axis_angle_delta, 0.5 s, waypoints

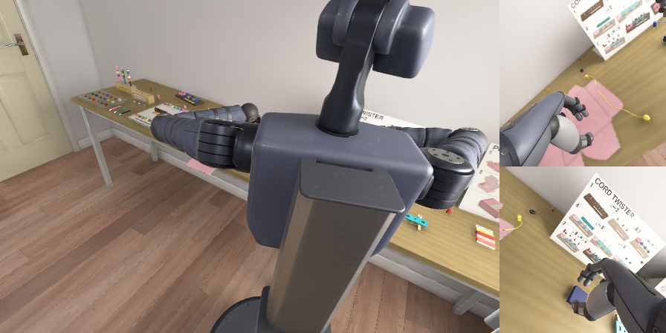R 519 -172 133, 0 0 -100, 91 -42 0, 34, tips 15 22 125, 24 71 126, 6 72 125, -10 40 66, -21 39 60. L 564 171 133, 0 0 -100, -91 42 0, 30, tips 14 -24 124, 24 -69 125, 6 -70 125, -10 -40 66, -22 -39 59. Base. Camera -402 105 723, 80 9 -59, 17 -98 8

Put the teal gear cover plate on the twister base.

right position: 0.0 0.0 0.0; gripper: 3.5; thumb: 0.0 0.0 0.0; index: 0.0 -0.1 0.0; middle: 0.0 -0.1 0.0; ring: 0.0 0.0 0.0; little: 0.0 0.0 -0.1
left position: 0.0 0.0 0.0; thumb: 0.0 -0.1 0.0; index: 0.0 0.1 0.0; middle: 0.0 0.0 0.0; ring: 0.0 0.0 0.0; little: 0.1 0.0 0.0
base: 0.0 0.0 -16.0
